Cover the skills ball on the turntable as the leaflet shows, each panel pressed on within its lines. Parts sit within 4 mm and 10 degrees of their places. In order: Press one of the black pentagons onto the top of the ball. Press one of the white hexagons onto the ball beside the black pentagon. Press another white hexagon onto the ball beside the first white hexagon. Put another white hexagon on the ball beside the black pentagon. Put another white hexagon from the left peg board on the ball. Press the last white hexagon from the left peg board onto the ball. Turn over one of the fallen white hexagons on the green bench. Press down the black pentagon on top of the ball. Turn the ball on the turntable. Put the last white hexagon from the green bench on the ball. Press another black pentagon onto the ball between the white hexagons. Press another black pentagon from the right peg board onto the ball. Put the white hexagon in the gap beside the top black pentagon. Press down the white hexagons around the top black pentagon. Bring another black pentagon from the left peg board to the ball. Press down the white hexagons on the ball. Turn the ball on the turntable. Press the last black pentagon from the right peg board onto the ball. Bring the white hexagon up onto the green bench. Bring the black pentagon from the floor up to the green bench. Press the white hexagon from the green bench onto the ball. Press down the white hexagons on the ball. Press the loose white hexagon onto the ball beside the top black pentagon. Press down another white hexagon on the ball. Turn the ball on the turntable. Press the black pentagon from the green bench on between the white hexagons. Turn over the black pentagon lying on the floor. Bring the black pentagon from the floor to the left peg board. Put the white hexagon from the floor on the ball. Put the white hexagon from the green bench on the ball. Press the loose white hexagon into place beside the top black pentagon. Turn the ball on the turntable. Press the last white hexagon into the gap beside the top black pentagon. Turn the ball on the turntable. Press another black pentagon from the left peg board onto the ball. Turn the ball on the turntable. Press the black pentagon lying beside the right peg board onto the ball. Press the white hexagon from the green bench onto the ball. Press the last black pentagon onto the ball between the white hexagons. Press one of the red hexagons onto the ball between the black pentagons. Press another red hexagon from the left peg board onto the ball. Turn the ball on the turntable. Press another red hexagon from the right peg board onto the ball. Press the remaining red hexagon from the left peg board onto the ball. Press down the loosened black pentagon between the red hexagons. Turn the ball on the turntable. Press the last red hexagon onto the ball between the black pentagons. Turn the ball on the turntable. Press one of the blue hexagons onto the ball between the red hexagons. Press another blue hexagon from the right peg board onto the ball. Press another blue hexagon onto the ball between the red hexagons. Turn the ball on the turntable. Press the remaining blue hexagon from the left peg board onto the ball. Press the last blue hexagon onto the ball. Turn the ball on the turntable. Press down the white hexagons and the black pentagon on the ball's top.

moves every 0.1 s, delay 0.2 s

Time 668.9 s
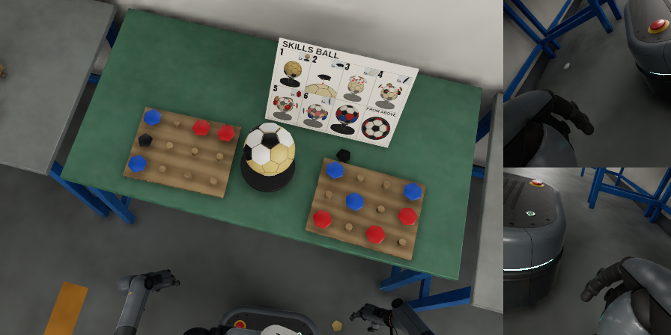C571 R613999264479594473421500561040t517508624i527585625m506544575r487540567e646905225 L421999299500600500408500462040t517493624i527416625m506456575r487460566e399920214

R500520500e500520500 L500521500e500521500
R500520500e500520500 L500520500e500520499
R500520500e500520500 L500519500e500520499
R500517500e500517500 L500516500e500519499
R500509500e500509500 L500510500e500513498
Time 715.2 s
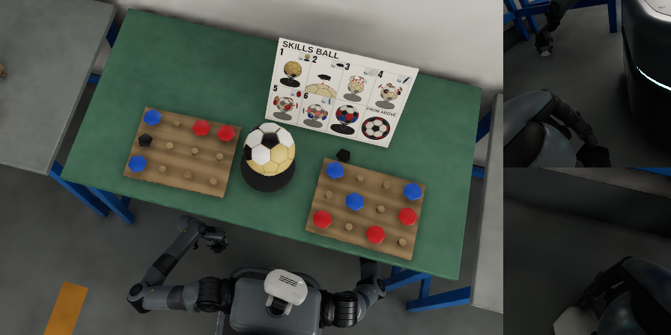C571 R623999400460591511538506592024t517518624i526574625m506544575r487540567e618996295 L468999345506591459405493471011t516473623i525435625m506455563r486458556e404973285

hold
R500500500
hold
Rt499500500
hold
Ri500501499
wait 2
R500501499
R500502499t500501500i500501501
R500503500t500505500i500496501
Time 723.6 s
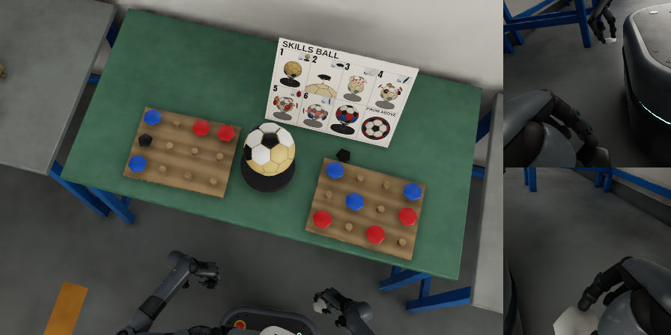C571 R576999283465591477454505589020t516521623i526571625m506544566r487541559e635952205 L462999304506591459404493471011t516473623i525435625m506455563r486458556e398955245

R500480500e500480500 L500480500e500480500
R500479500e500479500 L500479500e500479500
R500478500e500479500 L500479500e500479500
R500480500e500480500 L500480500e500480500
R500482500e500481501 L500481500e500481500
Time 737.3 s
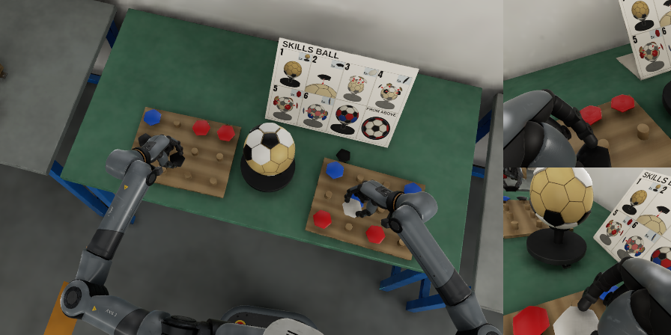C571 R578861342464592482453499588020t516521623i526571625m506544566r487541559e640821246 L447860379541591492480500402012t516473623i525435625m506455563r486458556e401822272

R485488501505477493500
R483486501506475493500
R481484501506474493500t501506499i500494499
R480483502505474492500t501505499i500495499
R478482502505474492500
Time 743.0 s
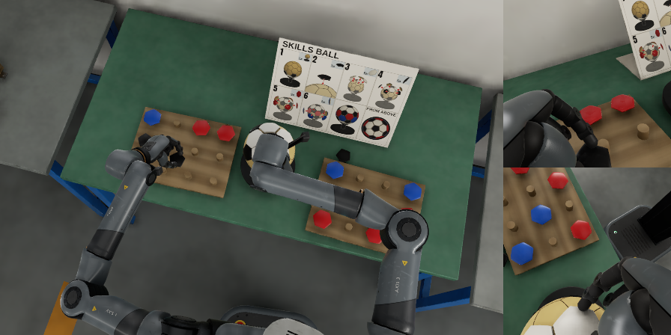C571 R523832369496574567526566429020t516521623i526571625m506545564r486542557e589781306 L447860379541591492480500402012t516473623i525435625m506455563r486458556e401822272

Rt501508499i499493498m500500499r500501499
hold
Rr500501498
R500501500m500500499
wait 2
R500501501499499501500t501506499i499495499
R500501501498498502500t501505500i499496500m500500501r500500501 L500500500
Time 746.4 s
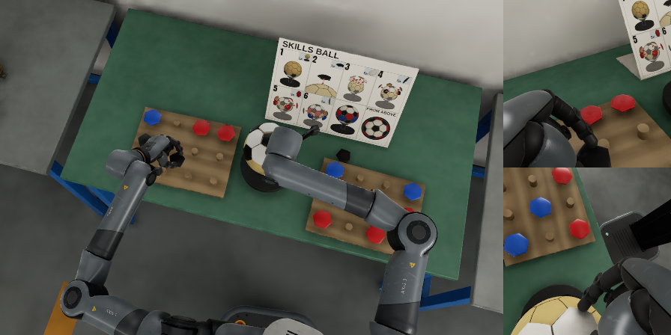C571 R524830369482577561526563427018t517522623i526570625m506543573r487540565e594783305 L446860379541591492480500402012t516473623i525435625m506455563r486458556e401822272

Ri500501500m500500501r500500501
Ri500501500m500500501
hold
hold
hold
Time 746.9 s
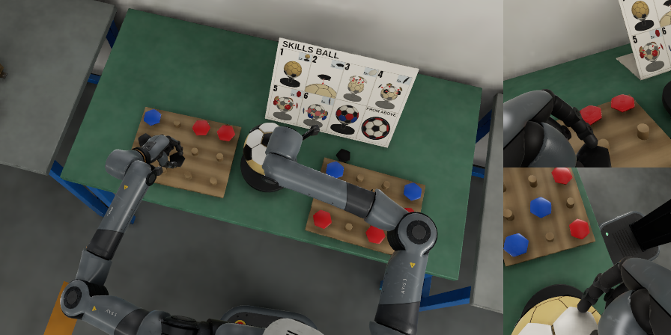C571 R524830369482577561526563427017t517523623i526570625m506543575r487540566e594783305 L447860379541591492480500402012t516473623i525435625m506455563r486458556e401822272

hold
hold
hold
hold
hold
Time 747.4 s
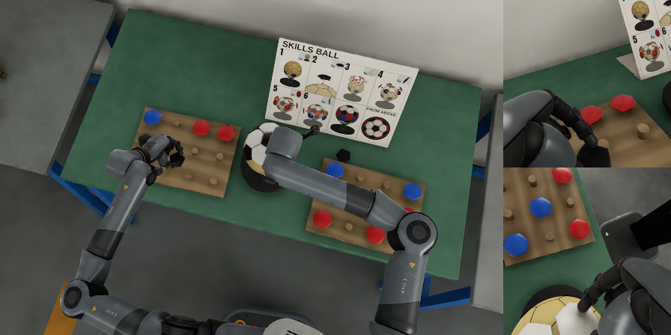C571 R524831369482577561526563427017t517523623i526570625m506543575r487540567e594783305 L447860379541591492480500402012t516473623i525435625m506455563r486458556e401822272

hold
hold
hold
hold
hold
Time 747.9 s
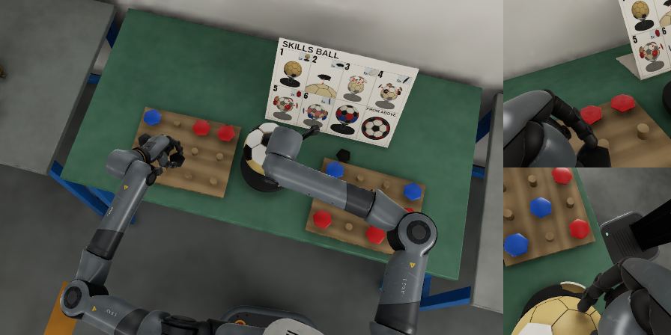C571 R524831369482577561526563427017t517523623i526570625m506543575r487540567e594783305 L447860379541591492480500402012t516473623i525435625m506455563r486458556e401822272

hold
hold
hold
hold
hold
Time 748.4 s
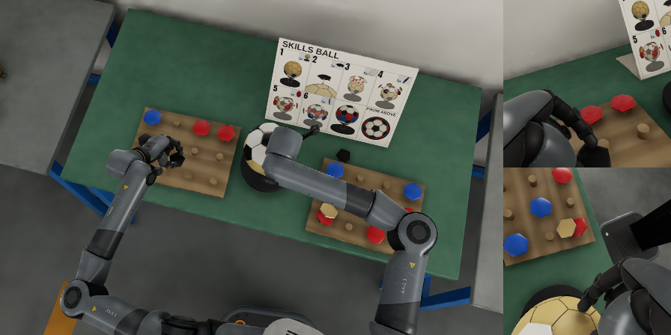C571 R524831369482577561526563427017t517523623i526570625m506543575r487540567e594783305 L447860379541591492480500402012t516473623i525435625m506455563r486458556e401822272

R500504500503500502500
R500508500505500504500
R501506499
hold
hold
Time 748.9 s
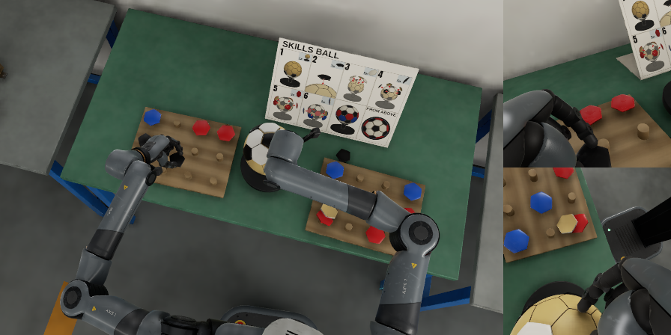C571 R524832369479574564525567430017t517523623i526570625m506543575r487540567e596784305 L446860379541591492480500402012t516473623i525435625m506455563r486458556e401822272

hold
R502497498
R504494496
R505492494500501500500
R506491493499502500500
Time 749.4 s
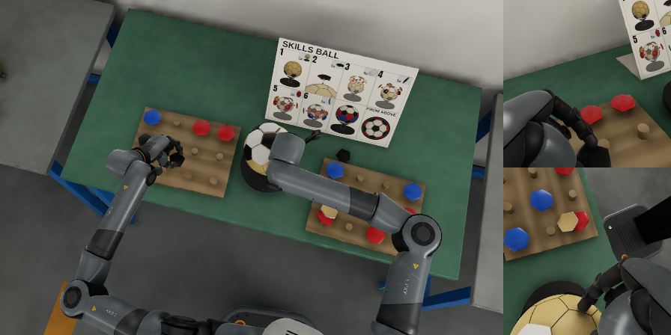C571 R524832368479574564524567430017t517523623i526570625m506543575r487540567e597785304 L446860379541591492480500402012t516473623i525435625m506455563r486458556e401822272

R508492491497506501500
R510493490495510502500t500497500i500503500
R512495490493514503500t500492500i501508500
R514498490491518503500
R516502489490521503500
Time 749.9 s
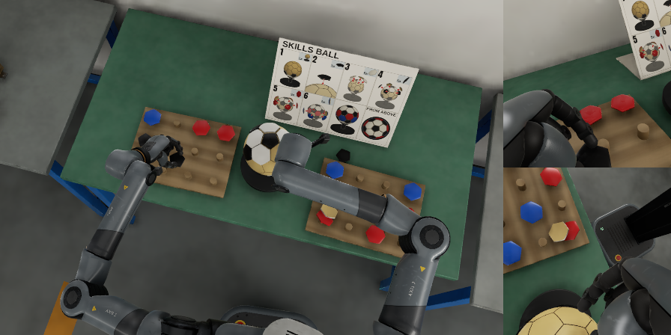C571 R529828364483576563517565426018t517523623i526570625m506543575r487540567e601783303 L446860379541591492480500402012t516473623i525435625m506455563r486458556e401822272

R518504489489523504500
R520507489489523504500e513502494
R521511489489523504500e517503491
R521514488489523504500
R521516489489523504500
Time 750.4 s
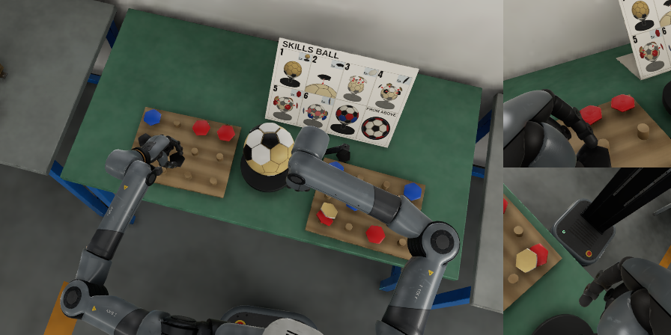C571 R538830358501586551480550415029t517515623i526578625m506543575r487540567e607784300 L446860379541591492480500402012t516473623i525435625m506455563r486458556e401822272

R522518490489523504500
R522520490489523504500
R521522490489522504500
R521523491489522504500
R520524492489523504500e516510486
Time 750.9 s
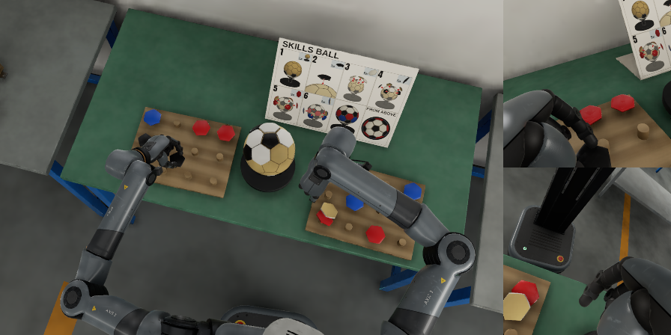C571 R550839351512595528441530425029t517515623i526578625m506543575r487540567e616789294 L447860379541591492480500402012t516473623i525435625m506455563r486458556e401822272

R518525492489523504500e515509486
R517525493489523504500e515509485
R516525494490523504500
R512522495491521504500
R509519496491518504500
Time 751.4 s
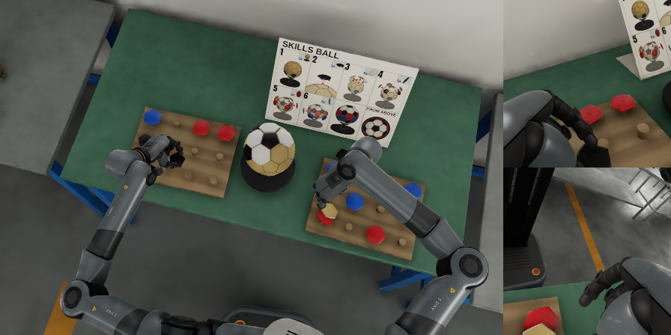C571 R561853345511599502412511454029t517515623i526578625m506543575r487540567e625795287 L447860379541591492480500402012t516473623i525435625m506455563r486458556e401822272

R507517497493515503500
R505515497495511502500
R503513497496507501500
R502510498498505500500
R500506499
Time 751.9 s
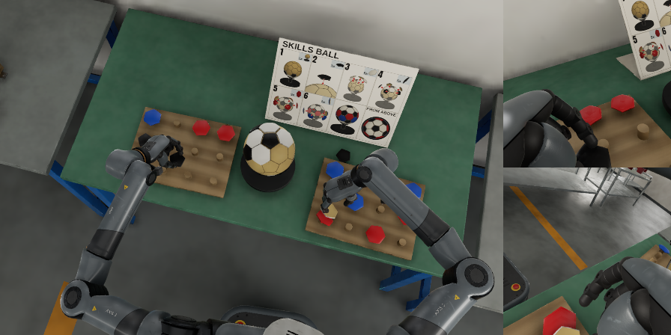C571 R565863342503599485401501483029t517515623i526578625m506543575r487540567e629800281 L447860379541591492480500402012t516473623i525435625m506455563r486458556e401822272

hold
R500500500
hold
Rt500497500i500502500
R500500500501503501500t500492500i501508500
R500501500502508502500t500491500i501509500
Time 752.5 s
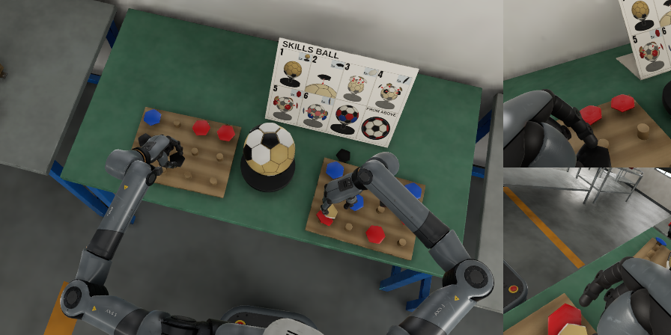C571 R566866342503598483401500488029t517515623i526578625m506543575r487540567e629802281 L447860379541591492480500402012t516473623i525435625m506455563r486458556e401822272

R501503500503514502500e511497486
R501505500504518503500
R501506500506523504500
R500506500507527505500e518492471
R500507500507529505500e516488472
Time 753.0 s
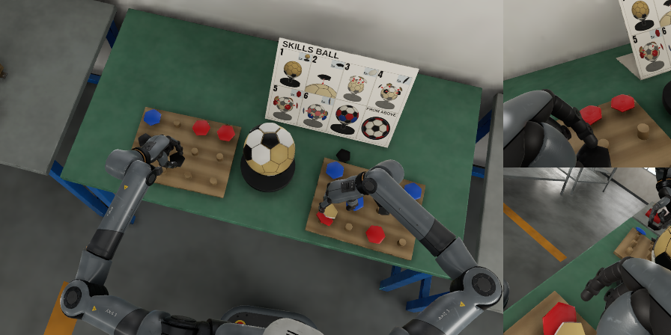C571 R566868342497599487400497507043t516506623i527587625m506543575r487540567e634801275 L446860379541591492480500402012t516473623i525435625m506455563r486458556e401822272

R501507500507528504500e513491474
R500506500507525504500e510492478
R500506500506521504500e507499482
R499504500504515503500e505505486
R499503499503510502500e503504491
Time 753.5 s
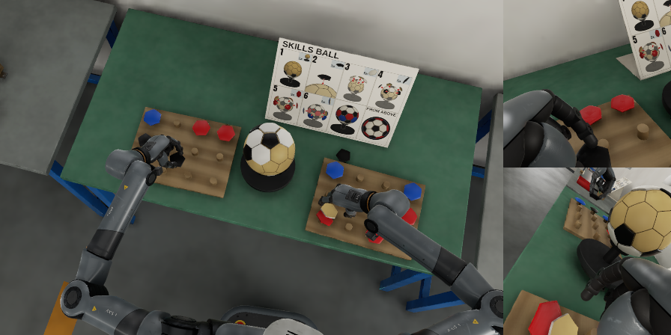C571 R566871343486599504417487554043t516506623i527587625m506543575r487540567e641796261 L447860379541591492480500402012t516473623i525435625m506455563r486458556e401822272

R499501499502505501500
hold
hold
hold
R501502500503501498500
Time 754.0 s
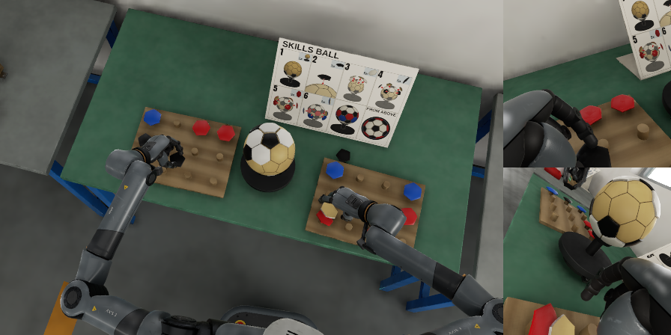C571 R565872343484598511427481566043t516506623i527587625m506543575r487540567e643798257 L447860379541591492480500402012t516473623i525435625m506455563r486458556e401822272

R500503499506502496500
R498504497510502493500
R498505496514502491500
R497507496516503489500
R497507496517504488500
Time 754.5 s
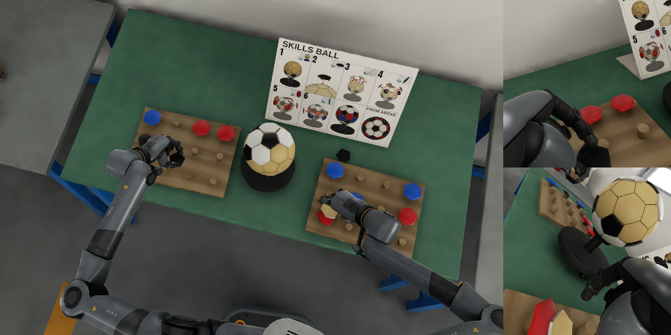C571 R565874343493597522427480566043t516506623i527587625m506543575r487540567e643803254 L447860379541591492480500402012t516473623i525435625m506455563r486458556e401822272

R498507496518504488500
R498507497517504489500
R499507497514503491500
R499505498511502493500
R499503499506502495500
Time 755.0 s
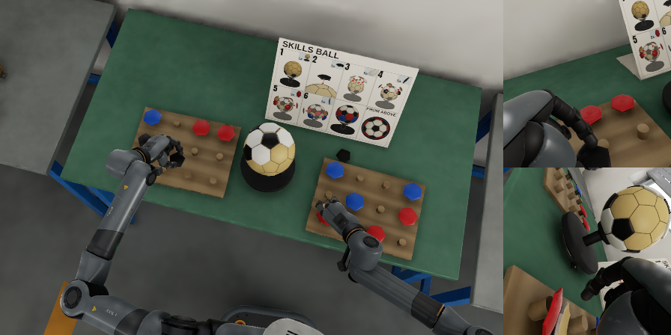C571 R564877342514585550427475564043t516506623i527587625m506543575r487540567e639824243 L447860379541591492480500402012t516473623i525435625m506455563r486458556e401822272

R499501500502501498500
hold
hold
R500505502
R499510504
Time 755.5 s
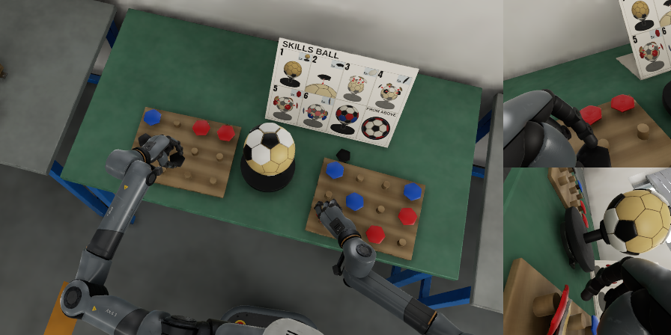C571 R564878342520580556427474563043t516506623i527587625m506543575r487540567e636831239 L447860379541591492480500402012t516473623i525435625m506455563r486458556e401822272

R499512504
R500511504
R499508502
R500504501
R500503501
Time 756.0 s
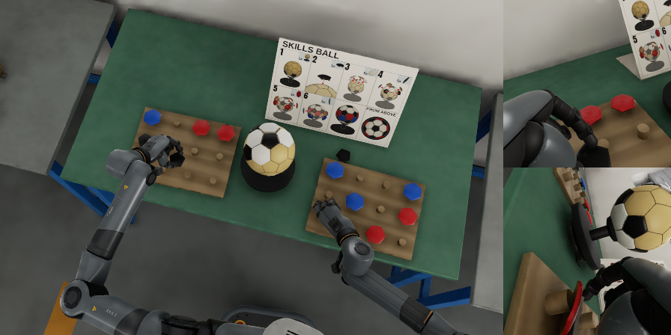C571 R564883344520580556427474563043t516506623i527587625m506543575r487540567e634834239 L447860379541591492480500402012t516473623i525435625m506455563r486458556e401822272

Rt502500501
hold
hold
Rt503501500
hold
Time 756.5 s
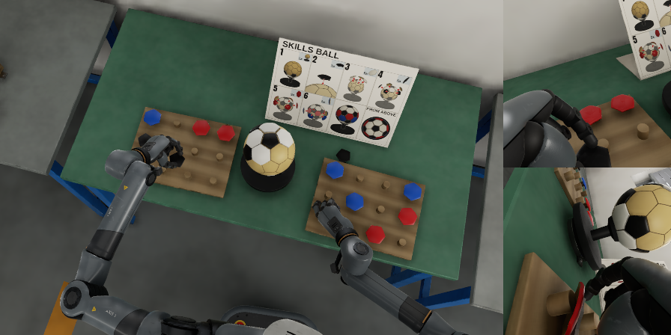C571 R564883344520580556427474563044t515505624i527587625m506543575r487540567e634835240 L446860379541591492480500402012t516473623i525435625m506455563r486458556e401822272

R501503500t503501500
R499502498
R497501496t504501500
hold
R498500498
Ri500499500
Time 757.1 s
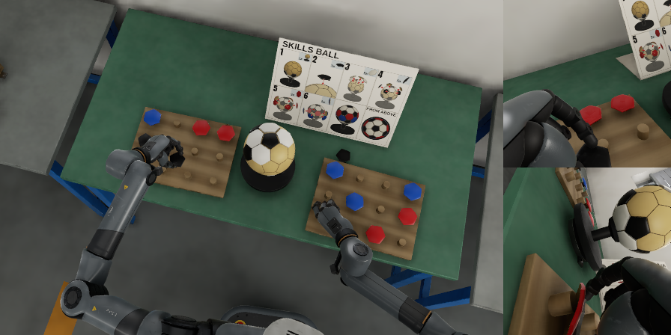C571 R563883343520580556427475563043t516506623i527587625m506543575r487540567e634835240 L447860379541591492480500402012t516473623i525435625m506455563r486458556e401822272

R499501499t501506500i499493500
Rt500510500i499489500
Rt501504500i500497500m500500499r500500499
R499500500500500500500t501508500i500494499m500500497r500500497
R500500500t501507500i500494499
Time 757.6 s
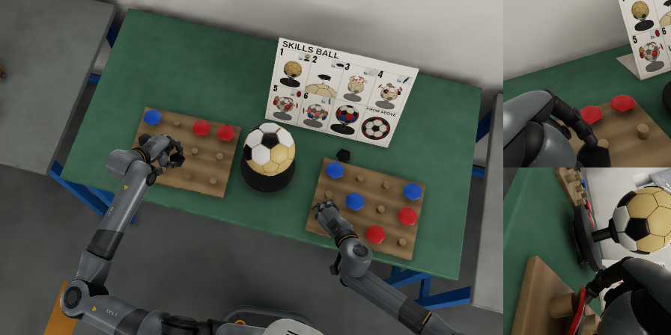C571 R563883342520580556427474563033t517512623i526579625m506543575r487540567e634835239 L447860379541591492480500402012t516473623i525435625m506455563r486458556e401822272

Rt500507500m500500497r500500497
Rt500507500i500494500m500500497r500500497
Rt499498500i500502501m500500503r500500503
Rt500501500i500499500m500500503r500500503
Rt499498500i500502500m500500504
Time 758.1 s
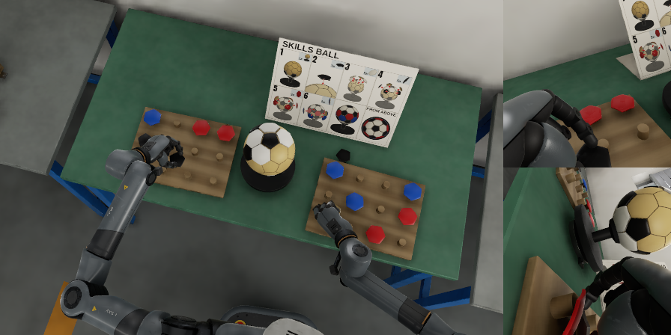C571 R563883342520580556427474563021t517521623i526572624m506544570r487540563e634835239 L447860379541591492480500402012t516473623i525435625m506455563r486458556e401822272

Rt500498500i500502500r500500501
Rr500500501
hold
hold
R501499499t500499500i500501500
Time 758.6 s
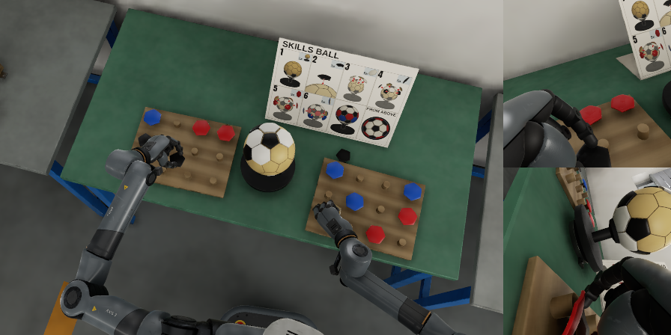C571 R563883342520580556427474563025t517517623i526575625m506543575r487540566e634835239 L447860379541591492480500402012t516473623i525435625m506455563r486458556e401822272

R502499498t500493500i501507500
Rt500488500i501512500
Rt500488500i501511500
hold
hold
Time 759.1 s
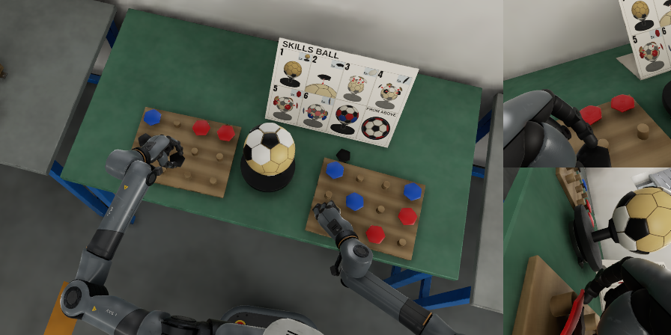C571 R563883342520580556427474563038t517509624i527584625m506543575r487540567e634834239 L447860379541591492480500402012t516473623i525435625m506455563r486458556e401822272

Rt500497500
hold
R501498500t501497500
R501496500
R500492500
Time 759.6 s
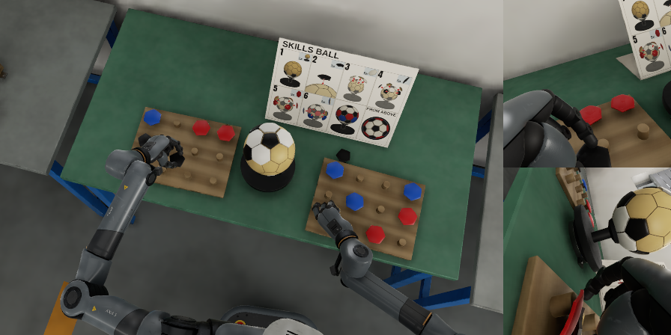C571 R563883342520580556427474563044t516505624i527588625m506543575r487540567e634834239 L446860379541591492480500402012t516473623i525435625m506455563r486458556e401822272

R500488500499500500500t500501500
R500483502495498501500
R501481504490497503500
R501485505483495505500
R502491506478494506500
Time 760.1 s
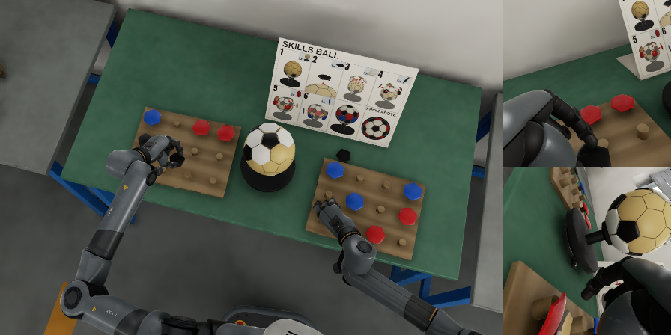C571 R564876342518583552426477563045t517504624i527588625m506543575r487540567e637829241 L447860379541591492480500402012t516473623i525435625m506455563r486458556e401822272

R502493507477493506500e506449535
R503493506477494506500e501449534
R503493505480495505500
R502495505483496504500
R500497503487497504500
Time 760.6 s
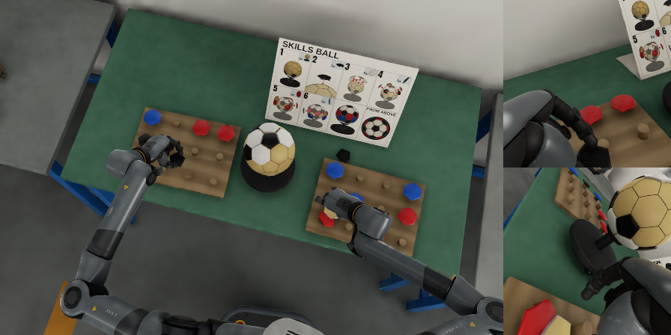C571 R565872344505598517421493560045t517504624i527588625m506543575r487540567e641804258 L447860379541591492480500402012t516473623i525435625m506455563r486458556e401822272

R500497502491498503500
R500498500495498501500
hold
R500500500
hold
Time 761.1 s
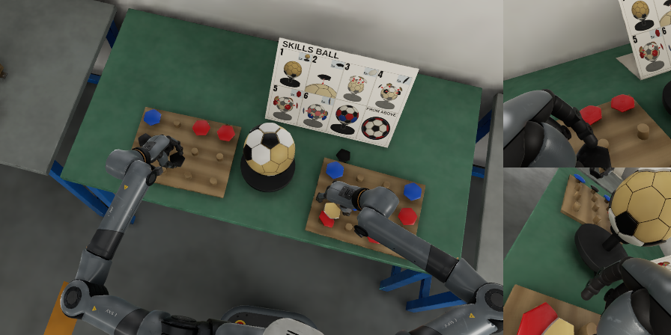C571 R565871345500600500418500557045t517504624i527588625m506543575r487540567e639797266 L447860379541591492480500402012t516473623i525435625m506455563r486458556e401822272

hold
Rt500499500i500502500m500500501
Rt500495501i501507501m500503516
Rt500489500i501513500m500515536
Rt500486499i501514499m500546546
Rt500488498i501508499m500559533
Ri501505498m500543513
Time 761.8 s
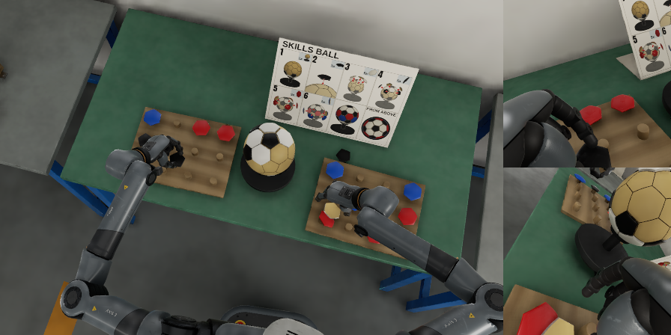C571 R565871345500600500418500557055t517499624i528596625m506546592r487540567e639797266 L447860379541591492480500402012t516473623i525435625m506455563r486458556e401822272

Rm500525501
hold
hold
Rt500506502i500501500m500499500
R500501500500500501500t500513502i500496500m500493500
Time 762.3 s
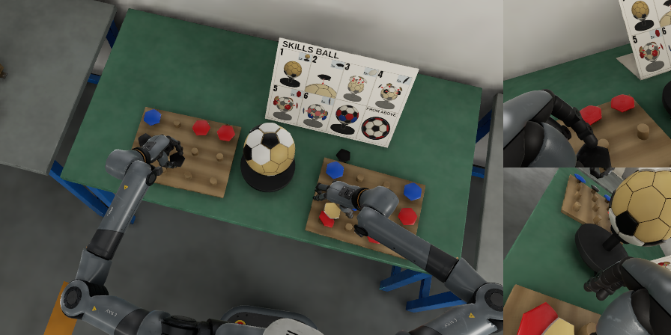C571 R565871345500600500418500557096t517487622i529602625m506605625r487540567e639798266 L447860379541591492480500402012t516473623i525435625m506455563r486458556e401822272

R500501500499500501500t500517502i499490500m500489500
R500501500t500513500i499489500m500489500
R500501501499500501500t500509499i499490499m500489499
R500502501t500502500i499491500m500488500
R499503501499499501500t500504500i500496500m500494500
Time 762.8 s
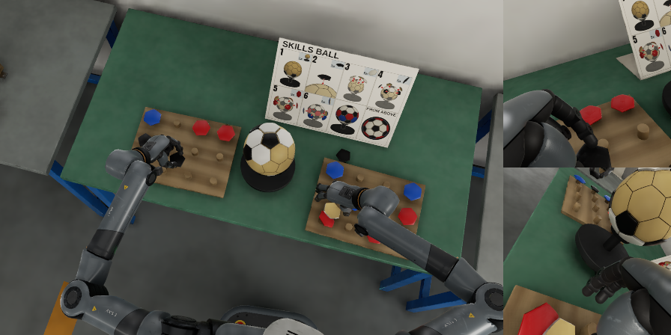C571 R565872345499600499418500557075t517503624i528593625m506596625r487540567e639798266 L447860379541591492480500402012t516473623i525435625m506455563r486458556e401822272

R499504501499498502500i500496500m500495500
R500503501499499502500t500504500i500500499m500501500
R500503501499499502500t500507500i500498500m500498500r500500498
R499504501499499502500t499500500m500499500r500501500
R499504501499499502500t500503500i500497501m500496500r500500499
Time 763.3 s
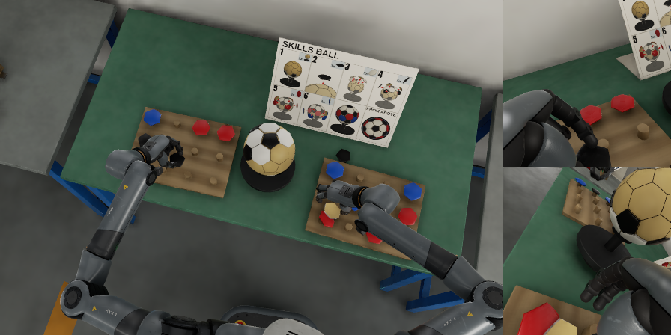C571 R564873346497600497417499555060t517509624i527584625m506586624r487540567e638799267 L447860379541591492480500402012t516473623i525435625m506455563r486458556e401822272

R500503501499499502500t500498500i500499500m500498500r500500501
R500503501498499501500i500501500
R500503501499499501500
Ri500501500
R500501500499500501500
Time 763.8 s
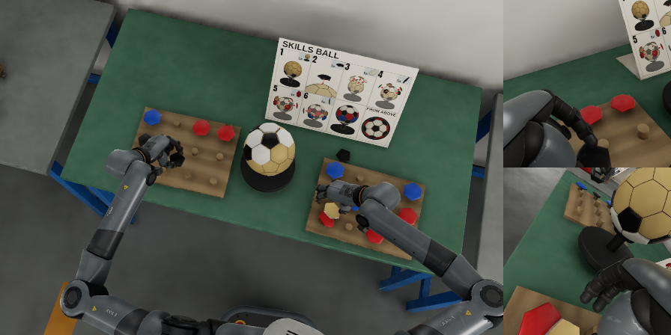C571 R564875346493600495416497554055t517511624i527583625m506583625r487540566e638801268 L447860379541591492480500402012t516473623i525435625m506455563r486458556e401822272

hold
R500500500500500500500
hold
hold
R501504500500499500500
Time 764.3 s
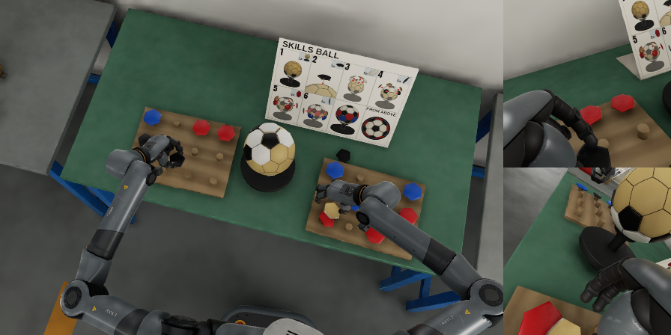C571 R564876347492599494416497553057t517510624i527584625m506583625r487540567e637801269 L447860379541591492480500402012t516473623i525435625m506455563r486458556e401822272

R502508499
R501509499
R501509500
R500508500
R500506500
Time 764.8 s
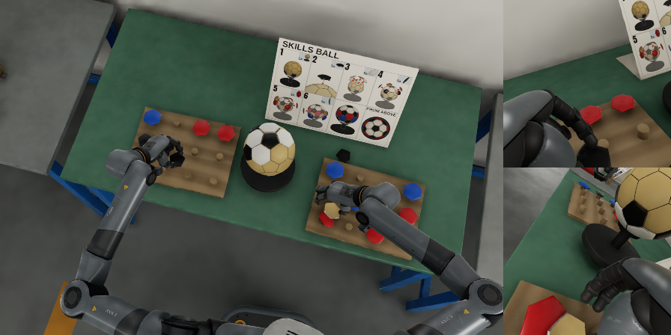C571 R564879346492599494415497553057t517510624i527584625m506583625r487540567e637802269 L447860379541591492480500402012t516473623i525435625m506455563r486458556e401822272

hold
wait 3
R500501500
R500502500
R500502499
R500502499
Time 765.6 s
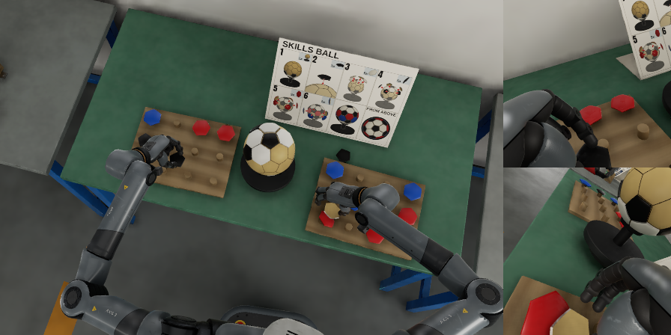C571 R564881346492600494415497553057t517510624i527584625m506583625r487540567e637804269 L447860379541591492480500402012t516473623i525435625m506455563r486458556e401822272

R500502500
R500502500
R500502500
hold
R500501500
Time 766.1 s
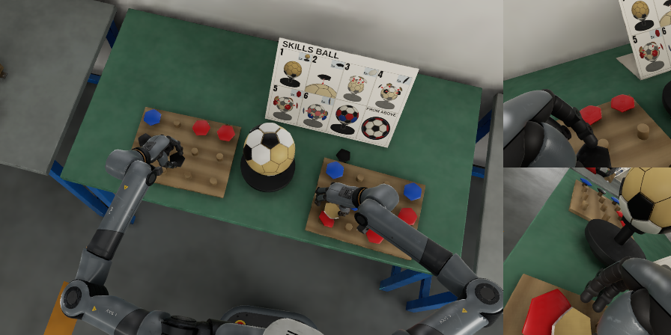C571 R564882346492600494415497553057t517510624i527584625m506583625r487540567e637804269 L447860379541591492480500402012t516473623i525435625m506455563r486458556e401822272

R500502500e500497501
R500502499
R500501500
R500501500
R500502500
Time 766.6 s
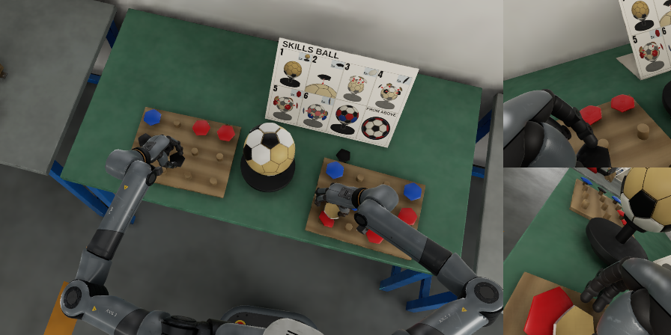C571 R564883346492600494415497553057t517510624i527584625m506583625r487540567e636804270 L447860379541591492480500402012t516473623i525435625m506455563r486458556e401822272

R500502500
hold
hold
hold
hold
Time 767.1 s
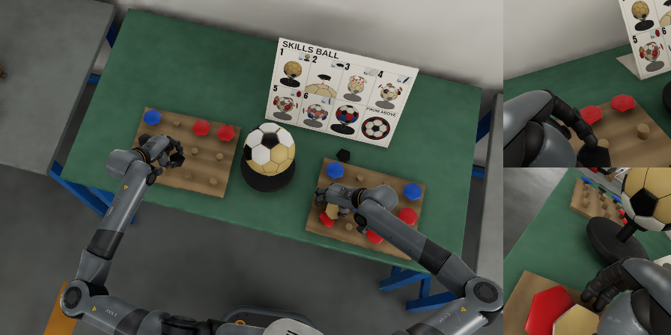C571 R564884346492600494415497553057t517510624i527584625m506583625r487540567e636804270 L447860379541591492480500402012t516473623i525435625m506455563r486458556e401822272

R500501500
hold
R500501499
R500501499
R500502500
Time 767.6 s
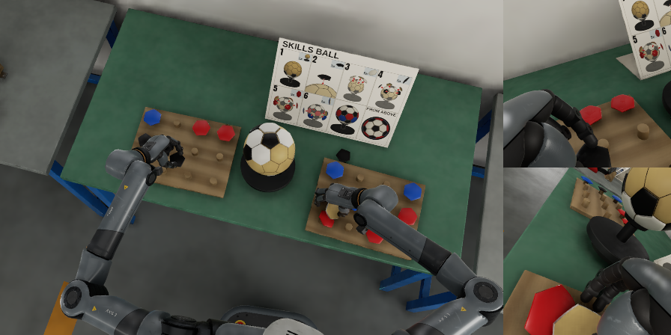C571 R564885346492600494415497553057t517510624i527584625m506583625r487540567e636805270 L447860379541591492480500402012t516473623i525435625m506455563r486458556e401822272

Rt500499500
R500500500
hold
hold
hold
